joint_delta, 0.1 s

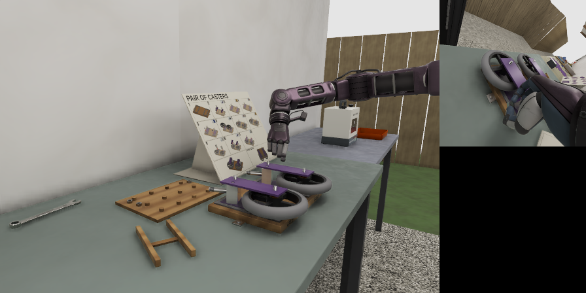R joints 82 47 -93 76 124 -71 -82, 507 -180 71, 0 0 -100, -19 98 0, 3, tips 15 27 90, 15 48 92, 5 38 54, -8 35 48, -18 34 44. Torso joints 643. Base. Camera 371 726 307, 34 -92 -21, -94 -35 1

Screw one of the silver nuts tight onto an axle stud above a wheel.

R500497501503500494494497t500504498i500496498r500499501l500500500 B500500500
